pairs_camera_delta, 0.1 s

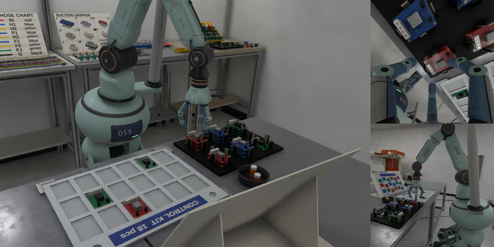R 42 3 1118, -5 92 40, -39 35 -86, 72, tips 0 -44 146, 38 22 147, -38 22 146. Base. Camera 528, 5 -91 -40

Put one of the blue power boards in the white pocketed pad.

position x=+46 y=-12 z=+35 rotation rx=+0.6 ry=+0.1 rz=-0.6 grip=+1 thumb thumb_x=+0 thumb_y=-1 thumb_z=+0 index index_x=+0 index_y=+1 index_z=+0 middle middle_x=+0 middle_y=+0 middle_z=+0 | base forward=+0 left=+0 turn_left=+0.0
